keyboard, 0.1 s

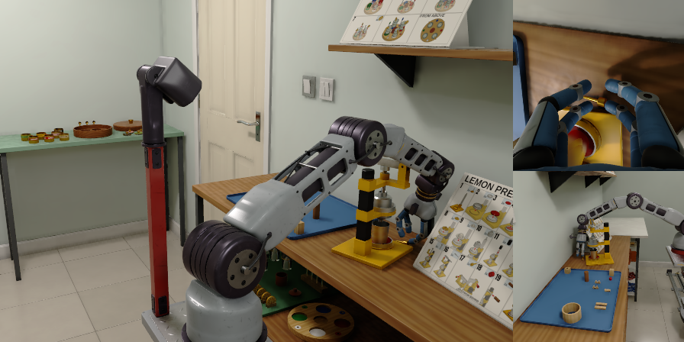R 488 596 1454, -10 94 32, 65 30 -70, 19, tips 18 -17 147, 18 18 147, -18 17 147, -18 -17 147. Base. Camera 1449, 0 26 96, 100 -1 0

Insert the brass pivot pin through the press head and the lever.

> f2
